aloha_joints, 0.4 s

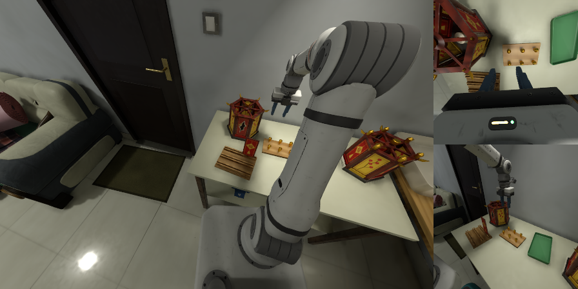R joints 13 22 96 0 61 -1, 576 -123 240, 0 0 -100, -21 -98 0, 44. Torso joints 462. Base. Camera -1 153 706, 62 3 -79, 5 -100 0
[0.233, 0.389, 1.684, -0.003, 1.064, -0.021, 0.40, 0.462, 0.000, 0.000, 0.000]

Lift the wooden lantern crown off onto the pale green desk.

[0.085, 0.478, 1.478, 0.002, 1.183, -0.035, 0.40, 0.462, 0.000, 0.000, 0.000]
